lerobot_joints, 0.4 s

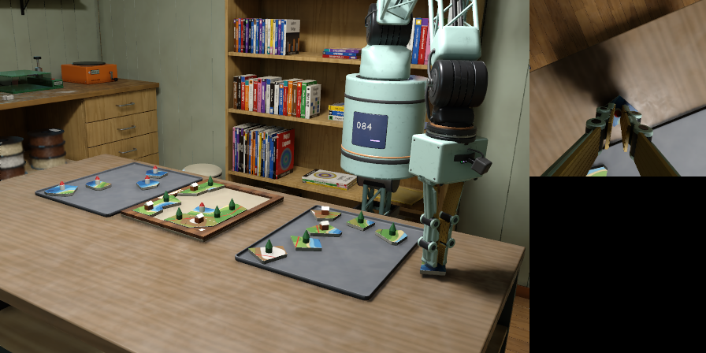R joints -28 62 82 -1 36 -31, 831 431 843, 0 -1 -100, 87 -50 1, 12. Torso joints 239. Camera 1838 663 1298, -81 -51 -29, -54 84 2
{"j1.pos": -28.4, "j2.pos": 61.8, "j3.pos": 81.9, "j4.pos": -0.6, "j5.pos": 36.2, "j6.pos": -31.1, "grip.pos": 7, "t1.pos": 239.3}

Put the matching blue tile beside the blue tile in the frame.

{"j1.pos": -23.6, "j2.pos": 56.7, "j3.pos": 88.5, "j4.pos": -0.1, "j5.pos": 34.9, "j6.pos": -33.2, "grip.pos": 0, "t1.pos": 239.5}
